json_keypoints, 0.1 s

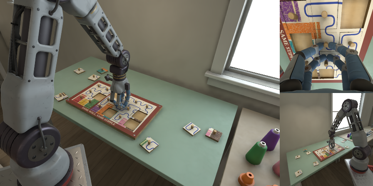R 540 -345 37, -1 1 -100, 55 -83 -1, 11, tips 18 -14 147, 18 13 146, -18 8 146, -18 -7 146. Base. Camera -123 -160 604, 74 -32 -59, -39 -92 1
{"arm": {"points": [541.2, -345.3, 156.8, 532.0, -332.0, 36.9, 548.9, -357.4, 36.7], "thumb": [18.2, -13.9, 146.6], "index": [18.4, 12.6, 146.4], "middle": [-18.4, 7.8, 145.6], "ring": [-18.4, -7.2, 145.7]}, "base": [0.0, 0.0, 0.000]}

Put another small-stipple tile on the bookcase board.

{"arm": {"points": [541.2, -345.2, 159.9, 529.3, -328.0, 40.0, 551.5, -361.4, 39.7], "thumb": [18.2, -20.4, 146.7], "index": [18.4, 19.1, 146.4], "middle": [-18.4, 15.8, 146.1], "ring": [-18.4, -15.2, 146.3]}, "base": [0.1, 0.1, 0.000]}
